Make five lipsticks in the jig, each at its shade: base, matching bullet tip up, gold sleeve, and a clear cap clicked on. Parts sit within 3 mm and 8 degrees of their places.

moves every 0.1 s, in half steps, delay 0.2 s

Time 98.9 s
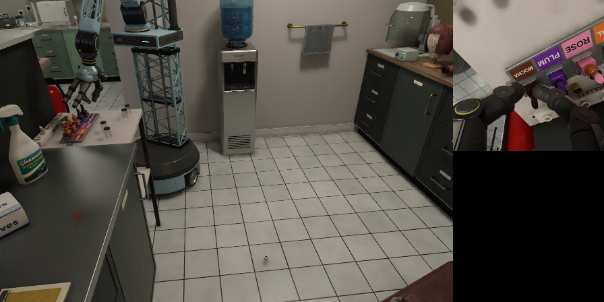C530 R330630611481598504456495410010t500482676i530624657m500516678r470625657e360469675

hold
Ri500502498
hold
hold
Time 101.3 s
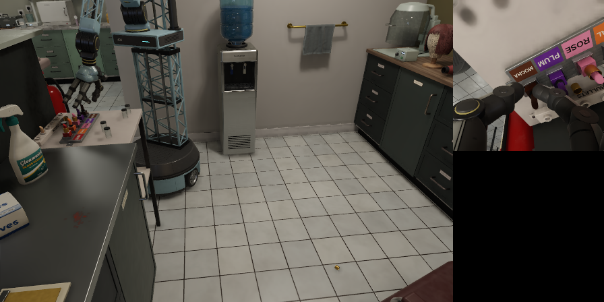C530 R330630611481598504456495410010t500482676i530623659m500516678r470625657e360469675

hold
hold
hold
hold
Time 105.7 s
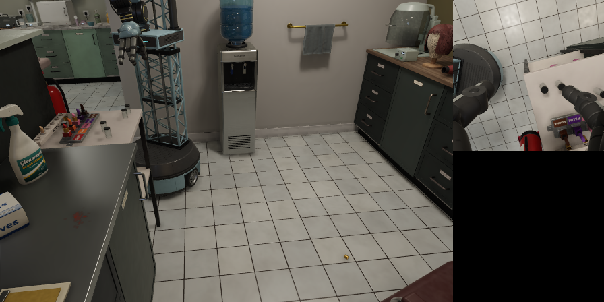C530 R392588643518598495481498402098t500439676i530623659m500560678r470625657e357434720

R582454543501492488500t500487500m500512500
R584454543501494488500t500488500m500512500
R584452543501494490500t500488500m500512500
R582452543501494490500t500489500m500511500
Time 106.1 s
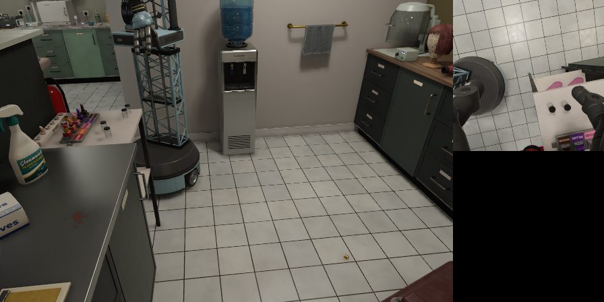C530 R409578652526596495487499401128t500424676i530623659m500575678r470625657e359430730

R582454541501494492500t500492501m500510500
R578454539501496492500
R569458534t500495499
R555468529502498496500
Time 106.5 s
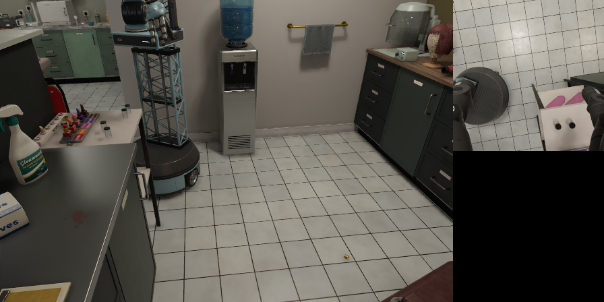C530 R429566662533594497491500400152t500411677i530623659m500590678r470625657e362427742

R538478519t500497499
R523486510
R510492505
hold
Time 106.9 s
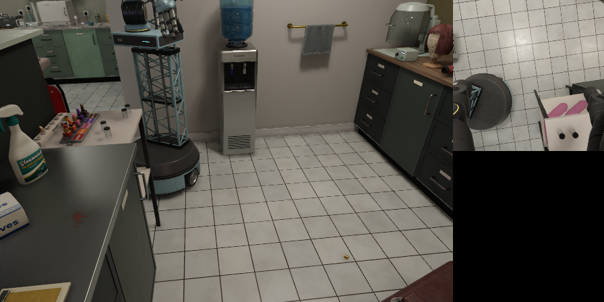C530 R437561666534594497492500400152t500407676i530623659m500591678r470625657e363426745

R498500500
hold
hold
hold
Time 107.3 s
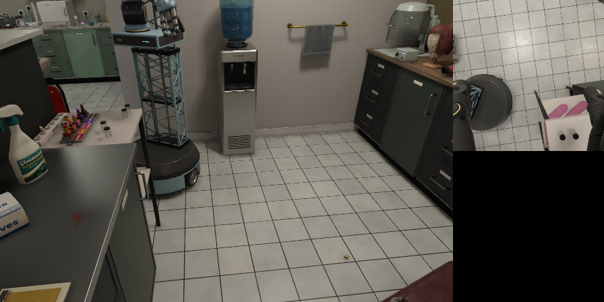C530 R438561667534594497492500400152t500407676i530623659m500591678r470625657e363426746

R500500500494484501500
R500500500488466501500
R500500500480448502500
R500500500474434502500
R498500500472426502500
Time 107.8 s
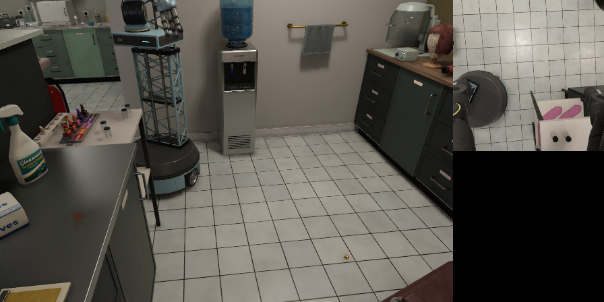C530 R438561666534594498503496400152t500407676i530623659m500591678r470625657e363426745

R500500500474424502500
R500500500474424502500
R500500500472424502500
R498498500472426502500
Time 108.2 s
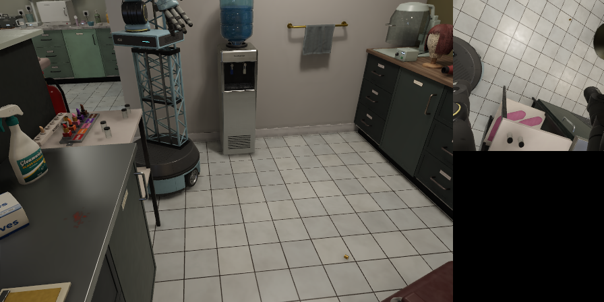C530 R438561666534594497552478417152t500407676i530623659m500591678r470625657e362426745

R498498500472426502500
R500500500474426502500
R500500500474424502500
R500500500472424502500
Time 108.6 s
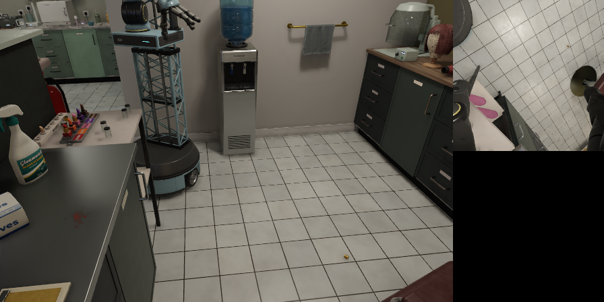C530 R438561667534594497587467463152t500407676i530623659m500591678r470625657e361426744

R500500500472426502500
R500500500472426502500
R500500500474426502500
R498500500474424502500
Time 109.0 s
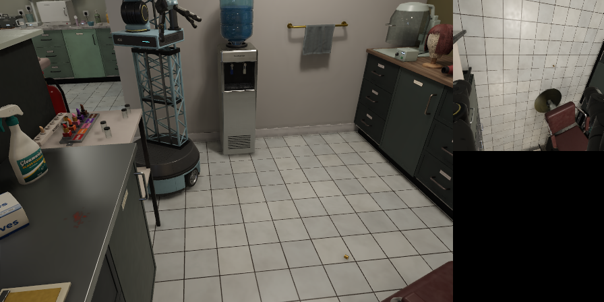C530 R438561667534594497592467522152t500407676i530623659m500591678r470625657e359426743

R498500500472424502500
R500500500472426502500
R500500502474428502500
R500500500478440502500
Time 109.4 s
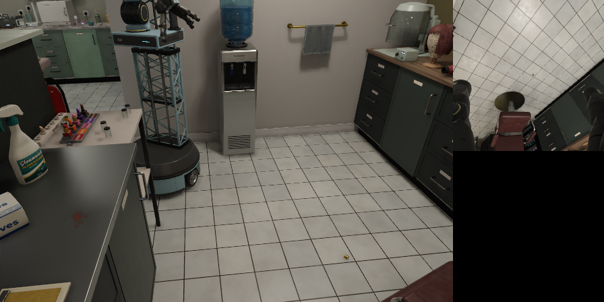C530 R438561666534594497565478573152t500407676i530623659m500591678r470625657e356426741

R500500500484458501500
R500500502492478501500
hold
hold
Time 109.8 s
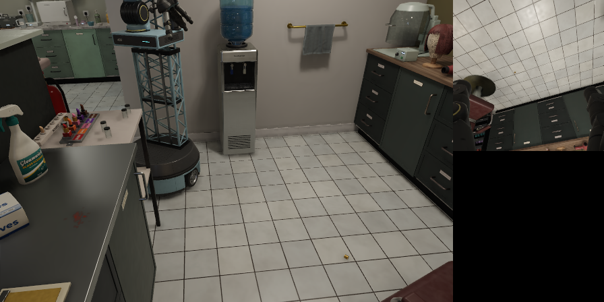C530 R438561666534594497528493596152t500407676i530623659m500591678r470625657e354427740

hold
R498500498
B500500501
B500500502
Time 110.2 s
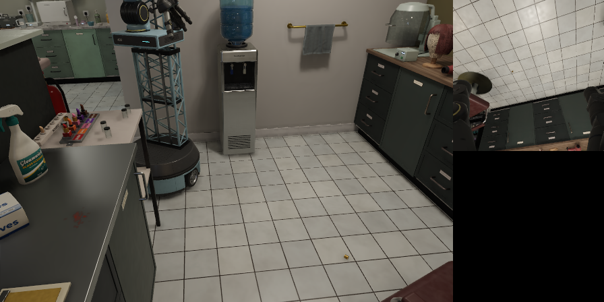C530 R438561667534594497525494597152t500407676i530623659m500591678r470625657e354427740

B500500503
R498498500 B500500503
R496498498 B500500504
R494500497500502500500 B500500505
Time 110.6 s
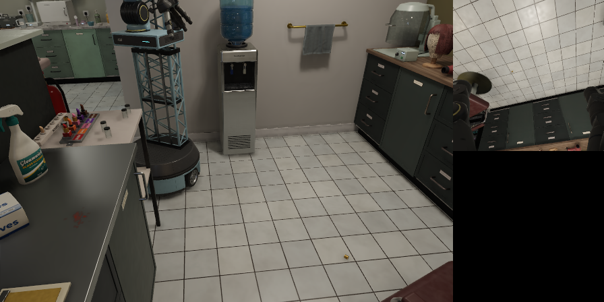C530 R439561667534594497524494597152t500407676i530623659m500591678r470625657e354427739

R494500497 B500500505
R491500495500502500500 B500500506
R491500495500502500500 B500500506
R491500495500502500500 B500500507
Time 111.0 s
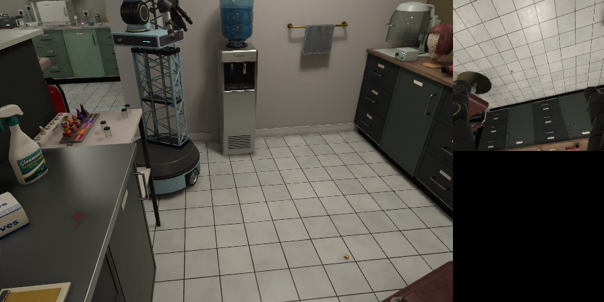C530 R439561667534594497524494597152t500407676i530623659m500591678r470625657e354427740

R490500495500502500500 B500500508
R487500493500504500500 B500500509
R487500493 B500500509
R485500491500504500500 B500500509
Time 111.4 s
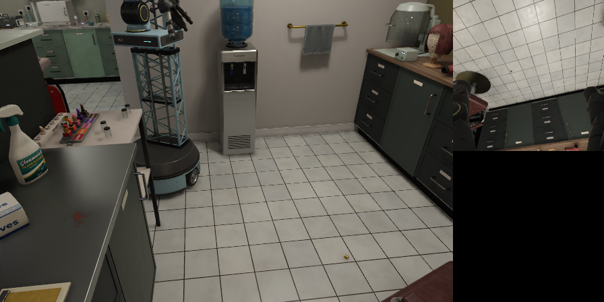C530 R439561667534594498523494597152t500407676i530623659m500591678r470625657e355427740

R483500489 B500500510
R483498489500504500500 B500500511
R483500491 B500500512
R483500491500504500500 B500500512
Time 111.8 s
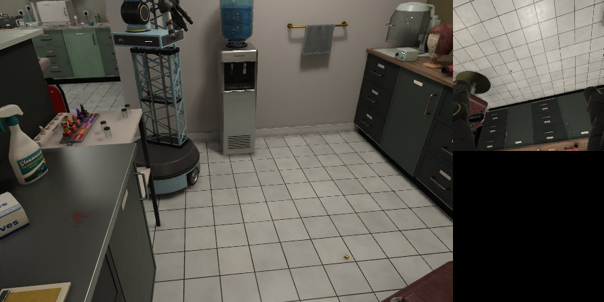C530 R440561667535594498523494597152t500407676i530623659m500591678r470625657e355427740

R481500488500504500500 B500500513
R479500486500506502500 B500500513
R479500488500506502500 B500500514
R481498488500506500500 B500500515
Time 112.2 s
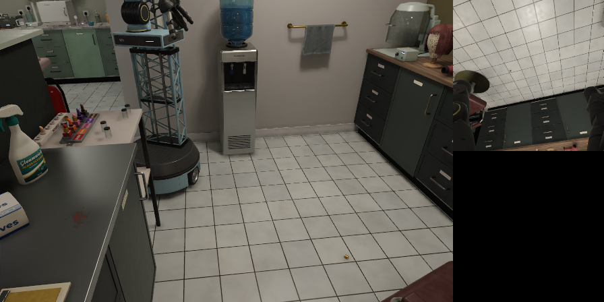C530 R440561668535594498522494597152t500407676i530623659m500591678r470625657e356427740

R479498486 B500500515
R474500484498506500500 B500500515
R473500484498506500500 B500500516
R475500486500506500500 B500500517
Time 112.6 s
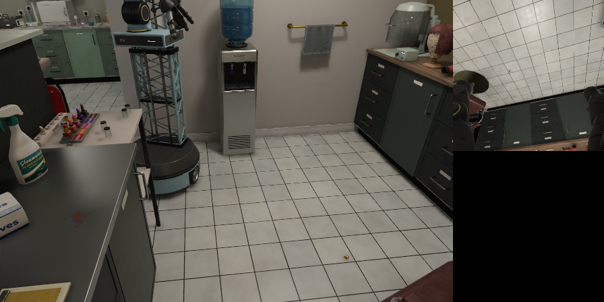C530 R441561668534594498522494597152t500407676i530623659m500591678r470625657e357426741

R474500484500506500500 B500500518
R472500480500508500500 B500500518
R470500483500508500500 B500500518
R470500483500508500500 B500500519
